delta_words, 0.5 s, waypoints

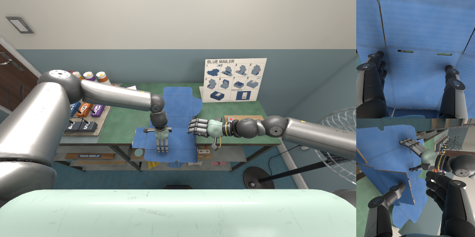R 78 515 294, -79 55 27, -56 -83 4, 45, tips 0 -32 145, 23 31 146, 0 31 146, -23 31 146. L -88 667 321, 1 100 1, 1 -1 100, 126, tips 0 76 145, 23 -74 146, 0 -74 146, -23 -74 146. Base. Head 0 54. Camera 683, 0 81 58, 100 0 0

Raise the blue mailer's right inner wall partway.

R right 39 up 43 away 3 tipnear 5 ccw 4 tipright 5 close 1t500501500i500499500m500499500r500499500 L left 2 down 10 near 2 tipnear 1 close 8t500495501i500501501m500502500r500501501 B500500500
